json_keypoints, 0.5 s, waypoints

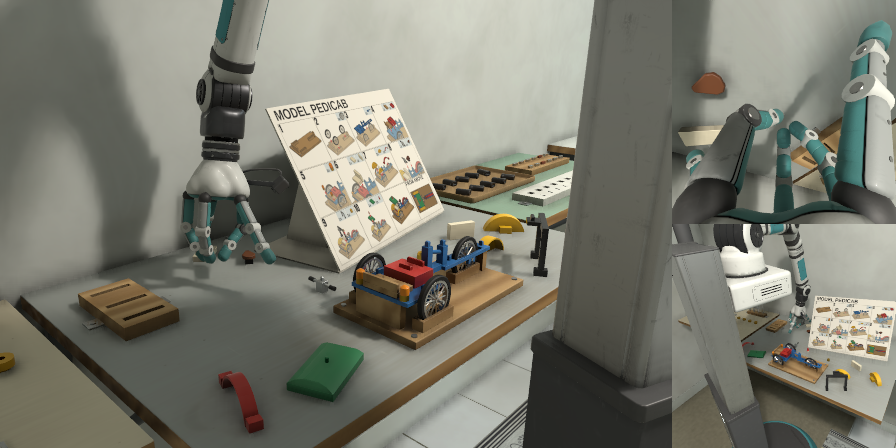R 474 335 49, -17 17 -97, -26 94 21, 13, tips 0 -15 147, 107 -34 135, 9 12 147, -9 11 147, -112 -36 130. Base. Camera -407 510 388, 87 -38 -31, -41 -91 0
{"arm": {"points": [494.7, 315.3, 165.5, 478.2, 319.8, 45.5, 469.8, 351.1, 52.4], "thumb": [0.0, -14.9, 146.5], "index": [106.6, -34.4, 134.8], "middle": [8.7, 11.5, 146.8], "ring": [-8.7, 11.4, 146.8], "little": [-112.1, -36.3, 129.9]}, "base": [0.0, 0.0, 0.000]}

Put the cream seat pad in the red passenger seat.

{"arm": {"points": [501.9, 311.9, 146.6, 485.4, 316.4, 26.6, 477.0, 347.5, 33.5], "thumb": [0.0, -15.4, 146.8], "index": [110.9, -35.8, 130.6], "middle": [8.7, 11.4, 146.8], "ring": [-8.7, 11.2, 146.8], "little": [-113.1, -36.3, 128.9]}, "base": [0.0, -0.2, 0.000]}
